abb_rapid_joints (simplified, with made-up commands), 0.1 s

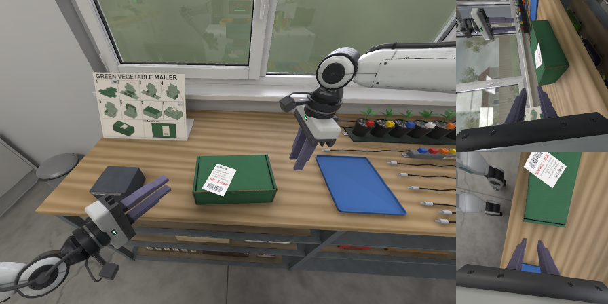R joints 112 40 -114 97 106 -79 -40, 480 -204 173, 0 1 -100, 100 3 0, 30. L joints 55 82 -110 132 -81 -38 48, 420 183 138, 81 -57 -14, -14 5 -99, 29. Torso joints 330. Base. Head 0 45. Camera 151 0 542, 71 0 -71, 0 -100 0
T_ROB_R: MoveAbsJ [112.3,40.1,-113.7,97.2,106.2,-79.3,-39.9], v10, fine, tool0;
T_ROB_R: g_MoveTo 30.0;
T_ROB_L: MoveAbsJ [54.7,81.5,-109.6,131.9,-80.6,-38.0,48.0], v10, fine, tool0;
T_ROB_L: g_MoveTo 29.5;
Set_torso [330.2];
Set_base [0.0,0.0,0.0];
Set_head [0.0,45.1];

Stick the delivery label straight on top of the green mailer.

T_ROB_R: MoveAbsJ [111.6,38.5,-113.6,96.3,106.0,-79.1,-39.2], v80, fine, tool0;
T_ROB_L: MoveAbsJ [53.7,79.3,-109.8,132.4,-77.7,-40.2,44.0], v100, fine, tool0;
Set_head [0.1,45.1];
